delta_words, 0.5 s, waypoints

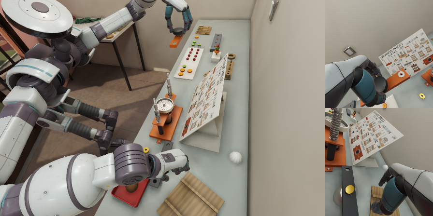R -18 605 209, 6 99 -8, 90 -2 43, 36, tips 21 19 153, 22 97 155, 9 54 93. L 45 335 842, 0 100 0, -94 1 34, 47, tips 22 -23 153, 34 -91 155, 9 -90 154. Base. Camera 697, -8 74 66, 99 11 0

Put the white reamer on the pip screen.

R right 191 down 7 away 26 tipnear 5 ccw 26 tipright 3 close 1t500500500i500500500m500500500 L up 1 tipaway 0 close 14t502471493i499515497m500512497 B500500500
